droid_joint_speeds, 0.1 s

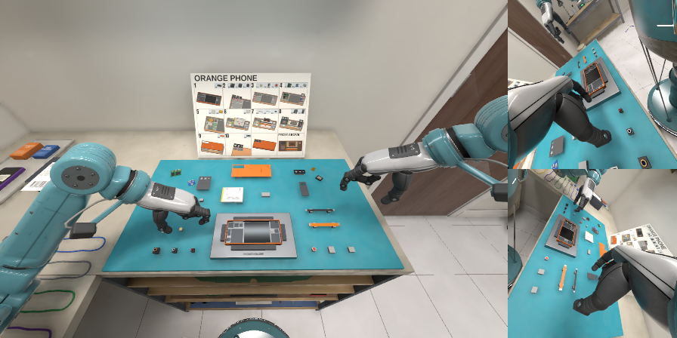R joints 46 65 -18 127 95 -83 -15, 400 -246 151, 0 0 -100, 42 91 0, 47, tips 15 4 124, 16 88 124, 6 44 74. L joints 35 42 -20 132 80 -93 -18, 360 159 74, -6 -1 -100, -21 98 0, 44, tips 15 -4 123, 16 -81 115, 6 -44 74. Torso joints 261. Base. Head 0 46. Camera 167 0 467, 70 0 -72, 0 -100 0

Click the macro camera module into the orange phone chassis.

[0.00, 0.00, 0.00, -0.01, 0.00, 0.00, -0.01, 0.67, 0.000, 0.034, -0.046, 0.000, -0.018, -0.013, 0.000, 0.000, 0.000, 0.03, -0.05, -0.06, -0.10, 0.15, -0.05, -0.07, 0.69, 0.010, -0.043, -0.052, 0.003, 0.044, 0.008, 0.000, 0.000, 0.000, 0.000, 0.000, 0.000, 0.00, 0.00, 0.00]
